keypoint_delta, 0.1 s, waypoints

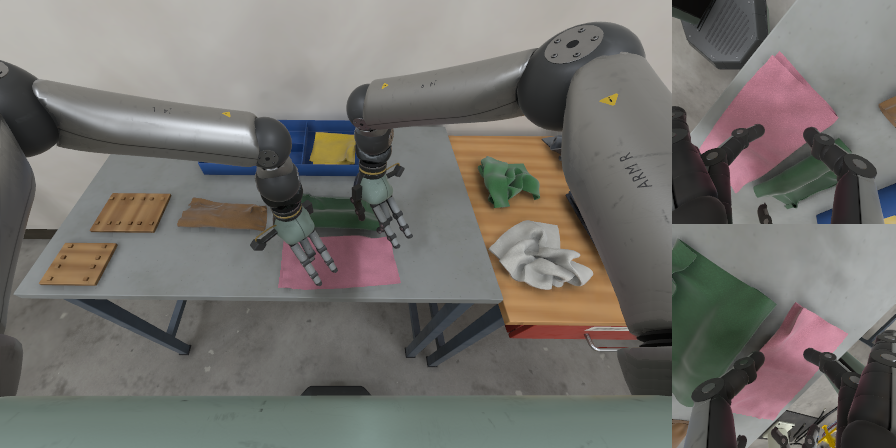R 88 588 425, 6 98 -20, 65 -19 -73, 45, tips 0 -32 145, 23 101 131, 0 30 147, -23 102 130. L -87 592 350, 6 100 0, -65 3 76, 44, tips 0 32 145, 23 -102 129, 0 -30 147, -23 -101 131. Base. Head 0 54. Camera 671, 0 82 58, 100 0 0

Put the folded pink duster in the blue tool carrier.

R476501494478497487518504522t500500500i500503497m500501500r500500501 L526503466477497501517500537t500501500i500500501m500499500r500498498 B499500500 E499500
